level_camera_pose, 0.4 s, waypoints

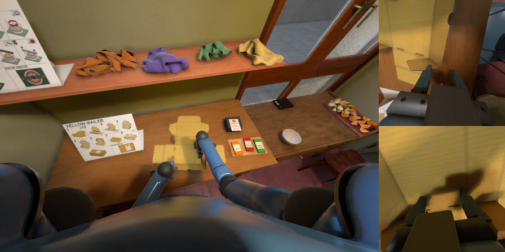R 79 899 381, 0 100 0, 0 0 100, 85. L -115 837 222, 0 97 24, 1 24 -97, 50. Base. Head 0 56. Camera 914, 0 83 56, 100 0 0
R520725345500600500500500600085 L471709306500597524501524403050 B500500500 E500500

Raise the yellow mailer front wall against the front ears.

R520728345500600500500500600085 L471709320500592539501539408050 E501500
